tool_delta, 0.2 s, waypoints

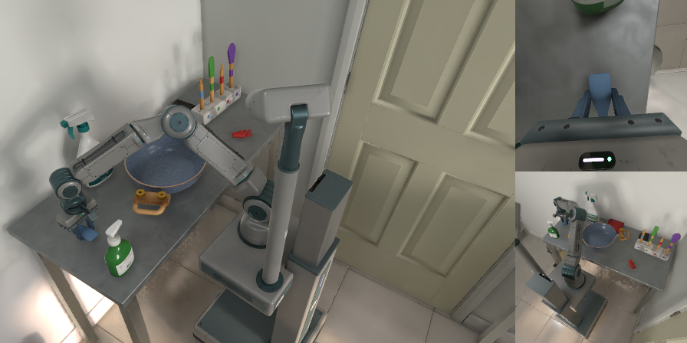R -481 1061 758, 0 100 0, -51 0 -86, 37. Base. Camera 1108, 4 71 71, 100 -6 0

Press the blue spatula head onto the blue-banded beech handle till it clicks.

R502470468500500501496 B500500500
